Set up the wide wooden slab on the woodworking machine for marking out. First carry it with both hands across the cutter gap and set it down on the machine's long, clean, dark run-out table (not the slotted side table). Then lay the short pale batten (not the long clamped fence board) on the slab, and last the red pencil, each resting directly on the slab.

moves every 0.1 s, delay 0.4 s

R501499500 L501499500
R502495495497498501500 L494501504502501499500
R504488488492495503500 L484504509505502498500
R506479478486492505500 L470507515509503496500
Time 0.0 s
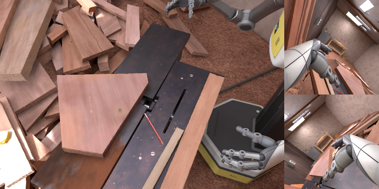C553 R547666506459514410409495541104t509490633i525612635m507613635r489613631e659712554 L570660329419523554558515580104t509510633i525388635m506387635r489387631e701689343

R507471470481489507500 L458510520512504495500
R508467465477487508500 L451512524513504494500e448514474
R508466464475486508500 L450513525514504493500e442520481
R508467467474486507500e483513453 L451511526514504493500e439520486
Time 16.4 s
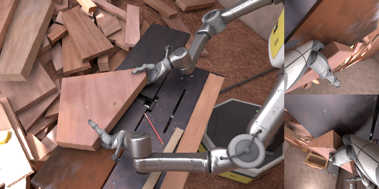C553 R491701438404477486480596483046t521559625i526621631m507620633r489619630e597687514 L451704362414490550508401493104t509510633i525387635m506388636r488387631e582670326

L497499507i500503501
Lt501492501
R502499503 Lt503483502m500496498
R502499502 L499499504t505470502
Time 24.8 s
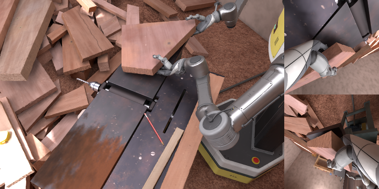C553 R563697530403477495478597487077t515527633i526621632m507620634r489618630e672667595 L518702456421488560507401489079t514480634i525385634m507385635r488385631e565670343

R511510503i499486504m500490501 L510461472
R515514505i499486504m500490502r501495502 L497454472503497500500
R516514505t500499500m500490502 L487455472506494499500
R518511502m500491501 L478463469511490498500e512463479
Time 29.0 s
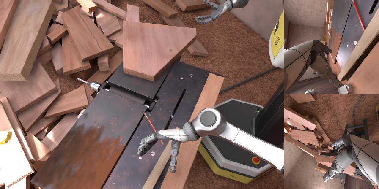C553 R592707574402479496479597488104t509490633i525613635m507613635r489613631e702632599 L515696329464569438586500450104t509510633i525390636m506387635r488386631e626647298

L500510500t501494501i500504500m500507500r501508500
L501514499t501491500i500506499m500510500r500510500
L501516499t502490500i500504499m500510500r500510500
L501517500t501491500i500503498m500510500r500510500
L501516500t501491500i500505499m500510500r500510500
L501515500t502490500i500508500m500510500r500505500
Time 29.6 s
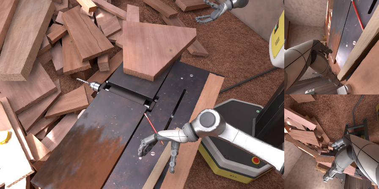C553 R592707574402479496479597488104t509490633i525613635m507613635r489613631e702632599 L515698329464569438586500450097t509506634i524395637m506391635r489391631e626649299

L501515500t500497500i500509500m500505500r500505500
L501514500t500497500i500504500m500504500r500505500
L501512499t500497500i500504500
L501510500i500501500
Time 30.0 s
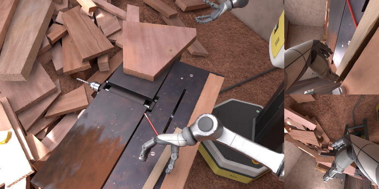C553 R592707574402479496479597488104t509490633i525613635m507613635r489613631e702632599 L515705329464569438586500450075t511494634i524401636m506405635r489404631e627655300

L501509500t501484498i500509499m500505499
L499506500t500499500i500502500m501500500
L498503501
L497502502t499507500
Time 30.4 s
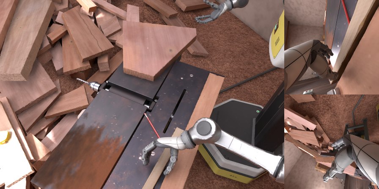C553 R592707574402479496479597488104t509490633i525613635m507613635r489613631e702632599 L515711329464569438586500450062t512488634i524409636m506411635r489410631e627660301

L497500502m500499500
L497499502t500501500
L497500502
L497504502
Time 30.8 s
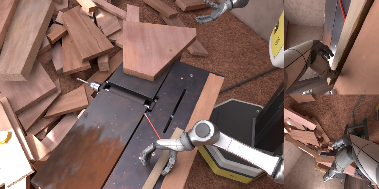C553 R592707574402479496479597488104t509490633i525613635m507613635r489613631e702632599 L515714329464569438586500450052t513482634i524414635m507413635r489411631e627662302

L498508502e496505503
L499509501t500497500
L500508500
hold
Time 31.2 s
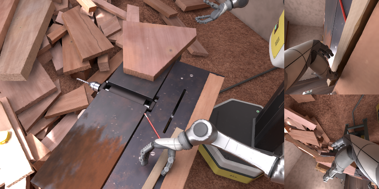C553 R592707574402478496479597488104t509490633i525613635m507613635r489613631e702632599 L513714330464569438586500450060t512488634i524412636m507412635r489411631e625663303

L501501500
Lt500498500
hold
hold
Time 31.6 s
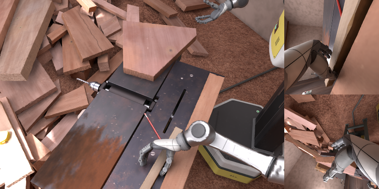C553 R592707574402479496479597488104t509490633i525613635m507613635r489613631e702632599 L512718330464569438586500450059t512487634i524412636m507412635r489411631e625666304

Lt501497500i500503500m500504500r500504500
Lt502487500i502511501m500510502r500511501
Lt501494500i502516498m500515497r499516497
Lt501494500i501517497m499516495r498516496
Lt501492499i499517495m499516494r499516495
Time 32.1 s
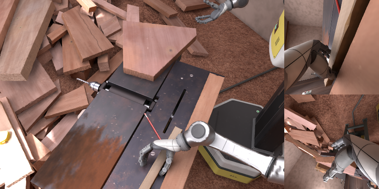C553 R592707574402479496479597488104t509490633i525613635m507613635r489613631e702632599 L512718330464569438586500450057t513486634i524412636m507412635r489411631e625666304

Lt502489499i498516494m499515493r500515494
Lt502487499i497515494m500515492r501514493
Lt503484498i497515494m500514492r501514492
Lt504478496i497515493m500514491r501513492
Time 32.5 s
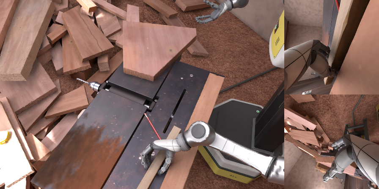C553 R592707574402479496479597488104t509490633i525613635m507613635r489613631e702632599 L512718330464569438586500450032t514479634i526431634m506430632r487430628e625666304

Lt505470494i497515493m499513491r501513491
Lt507463491i497515493r501513491
Lt508459489i498515492r500513491
L501498499
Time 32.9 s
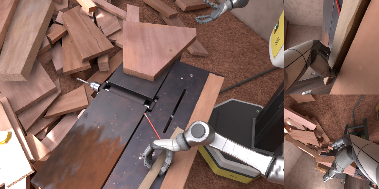C553 R592707574402478496479597488104t509490633i525613635m507613635r489613631e702632599 L512718331464569438586500450029t513484635i525439631m506440627r488442623e625666304

L501492499
L501484500
L501474501
L501467501
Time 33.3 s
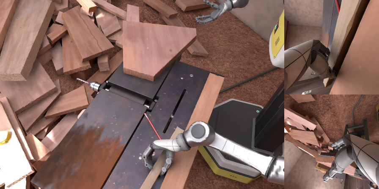C553 R592707574402479496479597488104t509490633i525613635m507613635r489613631e702632599 L512719330464570438586500450028t513486635i523441630m504442625r487445621e625666304

L501462500
L501460500
L501466500
L501476501
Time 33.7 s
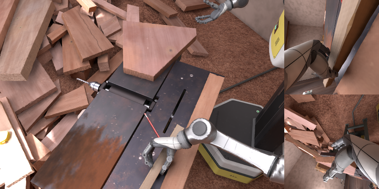C553 R592707574402479496479597488104t509490633i525613635m507613635r489613631e702632599 L512712330464569438586500450028t513486634i523441630m504442625r487445621e624662302

L501487500
hold
L501498500
hold
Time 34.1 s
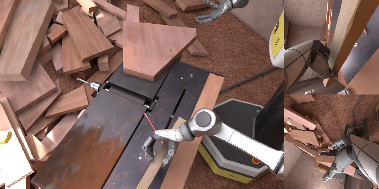C553 R592707574402478496479597488104t509490633i525613635m507613635r489613631e702632599 L512698330463570438586500449028t513486634i523441630m504442625r487445621e623650299

L500498502
L496498511500502500500
L490498523500504500500
R501500500 L483499537499506499500
L478499546499507499500
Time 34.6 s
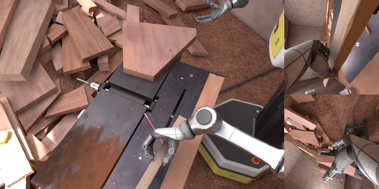C553 R592707574402479496479597488104t509490633i525613635m507613635r489613631e702632599 L512696330464569438586500450028t513486634i523441630m504442625r487445621e623648299

L476498552500508499500
L476498553500509500500
L478497553500509500500
L480498554500509499500
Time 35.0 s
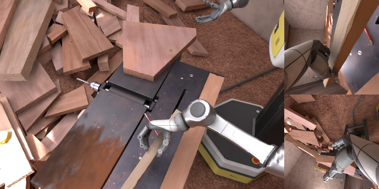C553 R592707573402479496479597488104t509490633i525613635m507613635r489613631e702632599 L506696341461569439583499445028t513486634i523441630m504442625r487445621e616650301

L483498555500509499500
L485498556500509500500
L488498557500509500500
L489498557500509500500
